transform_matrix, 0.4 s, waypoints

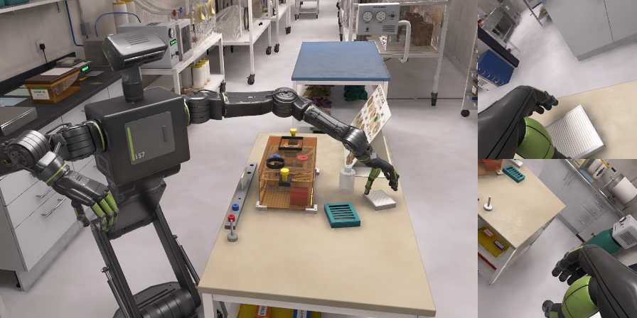R 412 -309 1113, -1 0 -100, 65 76 -1, 38, tips 15 20 124, 21 74 125, 4 73 125, -12 74 122, -28 76 109. L 541 639 877, 4 -2 -100, -43 -90 0, 93, tips 15 7 124, 21 -100 126, 4 -101 125, -13 -101 121, -28 -100 105. Base. Camera 1292 -553 1665, -72 54 -44, 62 78 -5
right matrix: -0.761 0.649 -0.007 0.412 0.649 0.761 -0.001 -0.309 0.005 -0.005 -1.000 1.113; gripper: 0.038; thumb: 0.015 0.020 0.124; index: 0.021 0.074 0.125; middle: 0.004 0.073 0.125; ring: -0.012 0.074 0.122; little: -0.028 0.076 0.109
left matrix: 0.902 -0.430 0.044 0.541 -0.430 -0.903 -0.025 0.639 0.050 0.003 -0.999 0.877; gripper: 0.093; thumb: 0.015 0.007 0.124; index: 0.021 -0.100 0.126; middle: 0.004 -0.101 0.125; ring: -0.013 -0.101 0.121; little: -0.028 -0.100 0.105
base: 0.000 0.000 0.000

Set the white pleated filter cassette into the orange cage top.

right matrix: -0.761 0.649 -0.006 0.412 0.649 0.761 -0.001 -0.309 0.004 -0.005 -1.000 1.113; gripper: 0.039; middle: 0.004 0.074 0.126; little: -0.027 0.075 0.110
left matrix: 0.905 -0.422 0.043 0.540 -0.422 -0.906 -0.025 0.638 0.050 0.004 -0.999 0.842; gripper: 0.092; index: 0.021 -0.100 0.125; little: -0.028 -0.101 0.105
